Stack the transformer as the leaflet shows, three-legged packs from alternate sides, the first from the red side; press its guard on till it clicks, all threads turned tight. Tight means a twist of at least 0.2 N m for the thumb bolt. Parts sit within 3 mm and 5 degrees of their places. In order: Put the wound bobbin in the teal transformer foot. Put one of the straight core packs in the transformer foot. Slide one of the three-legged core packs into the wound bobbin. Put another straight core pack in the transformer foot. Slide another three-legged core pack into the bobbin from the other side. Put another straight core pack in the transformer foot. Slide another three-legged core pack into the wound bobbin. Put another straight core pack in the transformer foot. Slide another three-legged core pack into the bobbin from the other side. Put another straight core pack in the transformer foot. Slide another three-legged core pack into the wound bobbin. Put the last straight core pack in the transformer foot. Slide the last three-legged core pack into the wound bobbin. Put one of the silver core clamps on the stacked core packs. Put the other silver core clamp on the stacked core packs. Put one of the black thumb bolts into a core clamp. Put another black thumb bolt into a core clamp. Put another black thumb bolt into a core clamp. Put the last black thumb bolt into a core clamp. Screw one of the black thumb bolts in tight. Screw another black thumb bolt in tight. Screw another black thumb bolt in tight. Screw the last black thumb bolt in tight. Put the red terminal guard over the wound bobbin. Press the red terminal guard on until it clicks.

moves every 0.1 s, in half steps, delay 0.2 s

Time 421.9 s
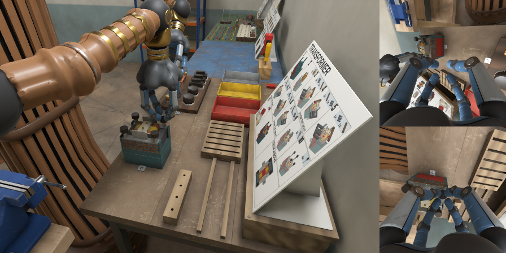C535 R480596403500600499580499439020t500481678i520500679m500520678r480500679e432531310 L480585454483571432444550566035t500528679i527500679m500472679r472500678e444527594

R496500499500402500500
R498498499502402501500e515454493
R498498499502402501500
R499498497500402500500
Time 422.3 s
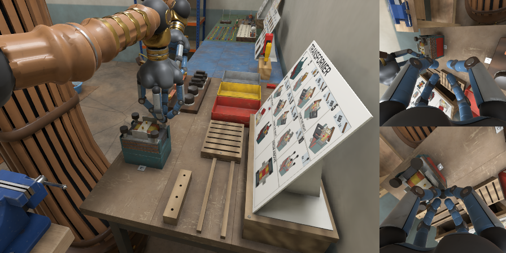C535 R480596402500600500599500511020t500481678i520500679m500520679r480500679e435521308 L480585454483571432444550566035t500528679i527500679m500472679r472500678e444527594

R496498499500404500500e515458499
R498498499500406500500
R496498499500406500500
R498498499500408500500e512466502
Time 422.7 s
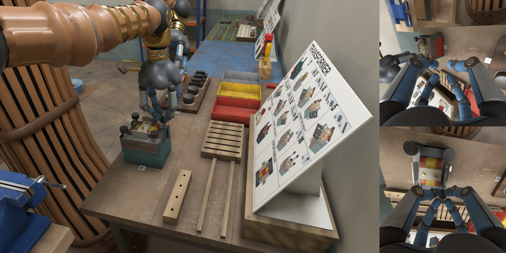C535 R480596402500600500572500570020t500481678i520500679m500520679r480500679e438514308 L480585454483571432444550566035t500528679i527500679m500472679r472500678e444527594

R498498499500408500500
R497498497500406500500e511466504
R496500499500406500500
R498498499500406500500e513466506
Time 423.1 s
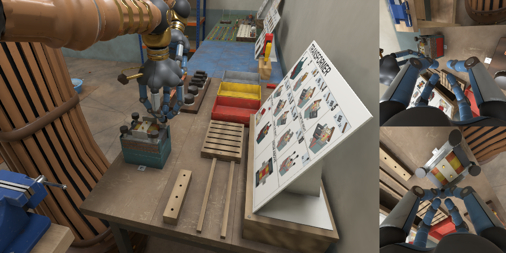C535 R480596402500600500508500600020t500481678i520500679m500520679r480500679e440506308 L480585454483571432444550566035t500528679i527500679m500472679r472500678e444527594

R498498499500406500500
R496498499500406500500
R497500497500406500500e509470505
R499498497500406500500
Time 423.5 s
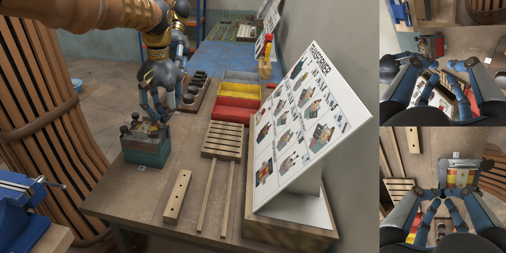C535 R480596402500600500432500574020t500481678i520500679m500520679r480500679e443497309 L480585454483571432444550566035t500528679i527500679m500472679r472500678e444527594

R498498499500406500500
R496500499500414500500t500503500i496500500m500497500r504500500e508476507
R497506497500438500500t500504500i495500500m500496500r505500500
R496508499t500504500m500495500
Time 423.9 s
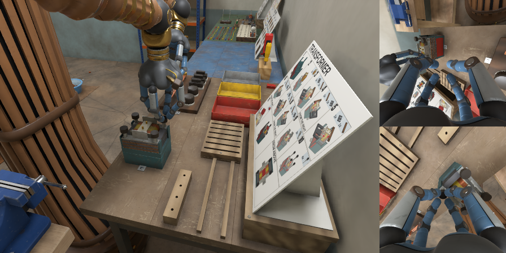C535 R480596402500600500402500519020t500481678i520500679m500520679r480500679e444493310 L480585454483571432444550566035t500528679i527500679m500472679r472500678e444527594

R496506499502530501500t500503498i494500497m500494497r506500496
R496504499500576500500t500504497i493500495m500493496r507501495
R496504499500594500500m499494496r507500496e493532495
R498504499501596498500t500503498i494502496m499496497
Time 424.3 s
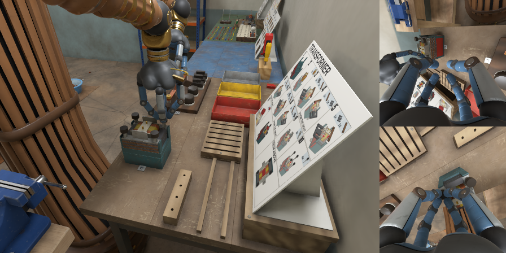C535 R480597402500600500400500509014t500484678i517499679m500517679r484500679e444493310 L480585454483571432444550566035t500528679i527500679m500472679r472500678e444527594

R498504499500598500500i495502498e493530495
R497506497500598500500m499497498
R496506499500596500500
R498506499500596500500i496501498e491538497
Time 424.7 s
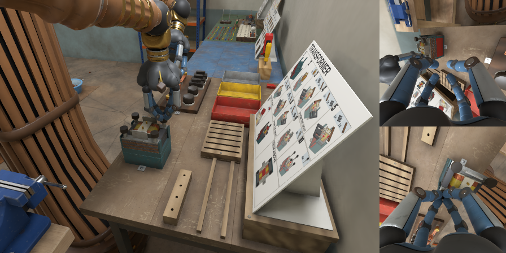C535 R480597402500600500425500566009t500486676i515499677m500514676r485501678e443497309 L480585454483571432444550566035t500528679i527500679m500472679r472500678e444527594

R496506499500598500500t500501500i495501498m500496499
R496506499500598500500t500502499i494502497m500495498r507500496
R496506499500596500500t500503499i493502496m500494497r508499495e488540498
R496506499500598500500i492502496m500493496r509500495
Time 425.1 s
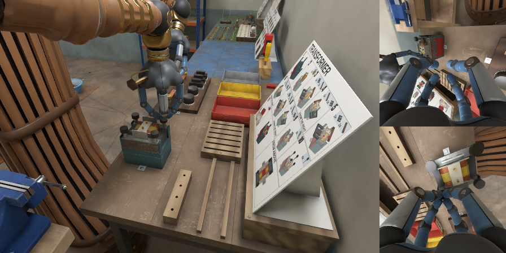C535 R480597402500600500488500599009t500486676i515498677m500514676r485501678e441505308 L480585454483571432444550566035t500528679i527500679m500472679r472500678e444527594

R496506499500600500500t500504498i491502495m500492496r510500495e487542500
R496506499500600500500i490502494m500491495r511500494
R496506499500600500500t500504497i488502493m500490494r512500493
R496506499500602500500t500505497i487502493m500489493r514500492e484546503
